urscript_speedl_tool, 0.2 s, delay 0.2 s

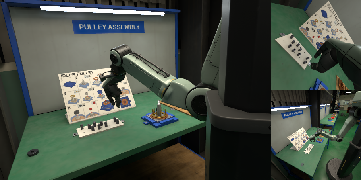R -114 238 742, 14 98 13, -61 -2 79, 11, tips 19 35 148, 21 78 150, 8 52 89, -13 48 79. Base. Camera 352, -2 23 97, 100 7 0

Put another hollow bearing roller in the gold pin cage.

speedl(in_tool([0.198, 0.026, 0.086, 0.04, -0.13, 0.42]), a=5)
rq_move(231)
set_thumb([0.000, 0.000, 0.000])
set_index([0.000, 0.000, 0.000])
set_middle([0.000, 0.000, 0.000])
set_ring([0.000, 0.000, 0.000])
set_base([0.000, 0.000, 0.00])
